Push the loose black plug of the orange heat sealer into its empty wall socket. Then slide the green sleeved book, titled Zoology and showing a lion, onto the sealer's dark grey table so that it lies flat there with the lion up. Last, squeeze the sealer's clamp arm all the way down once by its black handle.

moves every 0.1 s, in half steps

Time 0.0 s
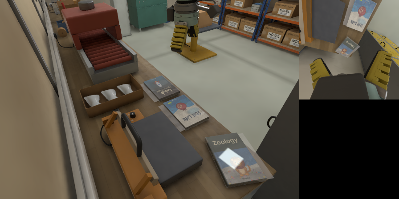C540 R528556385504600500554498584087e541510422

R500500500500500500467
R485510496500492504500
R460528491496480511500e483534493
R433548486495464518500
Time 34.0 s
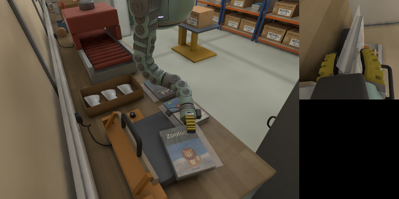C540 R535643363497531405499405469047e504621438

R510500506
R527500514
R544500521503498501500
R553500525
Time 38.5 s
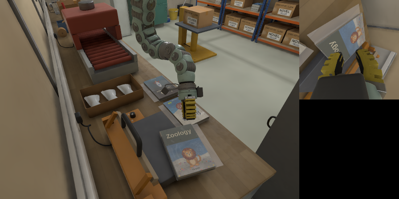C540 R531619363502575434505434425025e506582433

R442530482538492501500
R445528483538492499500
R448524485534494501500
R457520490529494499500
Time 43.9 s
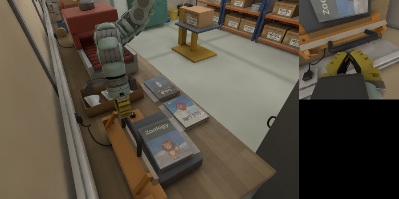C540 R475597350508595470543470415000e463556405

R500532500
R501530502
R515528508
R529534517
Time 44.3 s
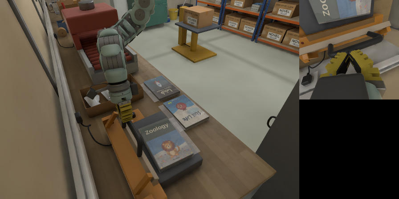C540 R476602350508595470543470415000e465558406

R537540522
R535542521
R531544518500500500500
R529546519
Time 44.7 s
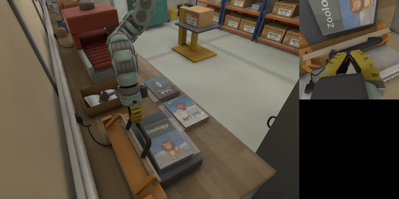C540 R483609354508595470543470415000e468562409

R526548516
R521548516
R518548514
R515548513
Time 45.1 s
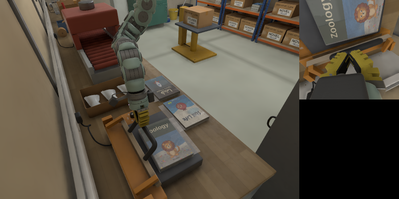C540 R488617357508595470543470415000e472567412

R509540509
R505532506
R502526504
R500524504
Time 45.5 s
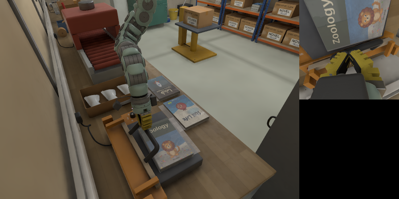C540 R490622358508595470543470415000e473569413

R500524504
R500524504
hold
hold
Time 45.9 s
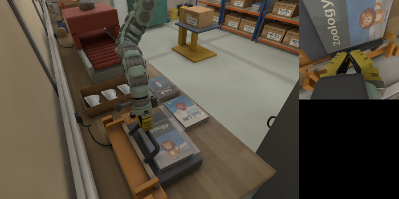C540 R490623358508595470543470415000e474570413

R497514504500500500500
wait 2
R498516505
R498518505
hold
R500518504
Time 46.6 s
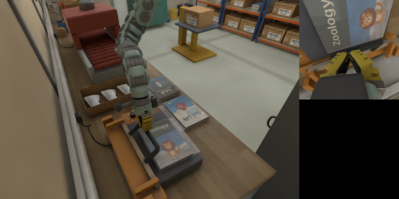C540 R490623358507595470544470415000e474570413

R500520504
hold
hold
hold
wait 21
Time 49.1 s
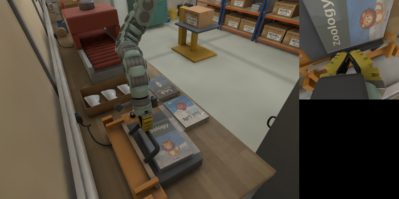C540 R490623358507595470544470415000e474570413

hold
hold
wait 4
R499500503500500500500
R495486503499500498500
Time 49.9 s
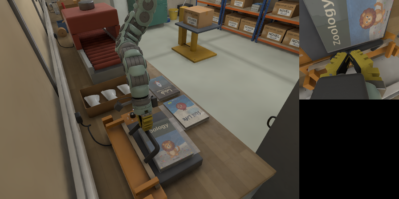C540 R490622358507595470544471415000e474570413

R487474502498500496500
R479464497
R472456494
R465454488
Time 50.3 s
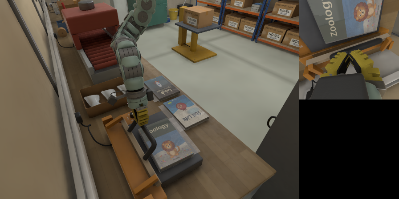C540 R486613356508595469544469416000e471566412

R460456486
R454460484
R453462481
R457456485
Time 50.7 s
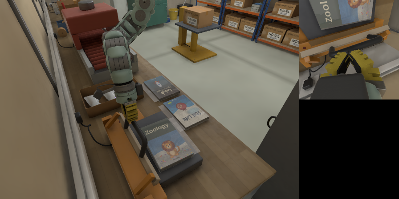C540 R478603352508595469544469416000e466561409

R468446489497502499540
R481434494487504502540
R493428495478504504540
R497436499476504505540
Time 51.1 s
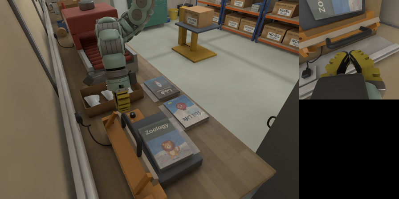C540 R474589351506591460543461418006e462555409

R500452500481504503540
R500476500489504501540
R500492500496502500540
R498502501500500500540
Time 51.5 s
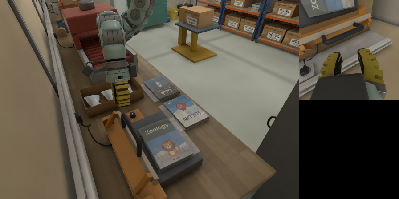C540 R474585351504588453541456420041e461554412

R500500500500500500540
R500500500500500500540
R500500500500500500533
hold
